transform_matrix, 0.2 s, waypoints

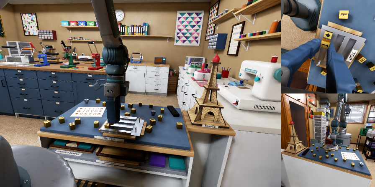R 459 27 68, -10 -3 -100, 97 23 -10, 21. Base. Camera 11 -259 340, 89 35 -30, 38 -92 3
matrix: -0.227 0.969 -0.095 0.459 0.974 0.226 -0.025 0.027 -0.003 -0.098 -0.995 0.068; gripper: 0.021
base: 0.000 0.000 0.000

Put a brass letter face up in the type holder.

matrix: -0.227 0.969 -0.095 0.460 0.974 0.226 -0.025 0.027 -0.002 -0.098 -0.995 0.057; gripper: 0.020
